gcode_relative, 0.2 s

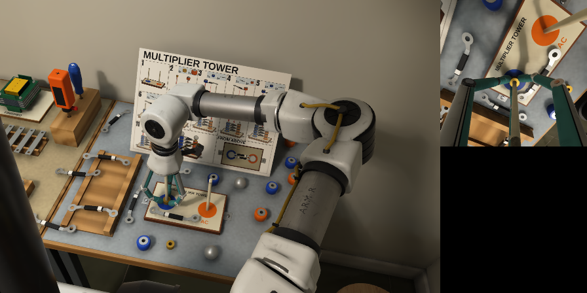R 478 1 27, 0 0 -100, -100 0 0, 14, tips 0 -12 199, 13 8 199, -12 7 200. Base. Camera -75 -163 870, 67 5 -74, 17 -98 9

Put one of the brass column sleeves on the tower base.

G91 G1 X0.4 Y-0.4 Z0.3 A0.0 B0.0 C0.0 S15.7
M100 (thumb) 0.0 -6.3 1.2
M100 (index) 10.3 5.5 3.1
M100 (middle) -9.2 4.6 3.0
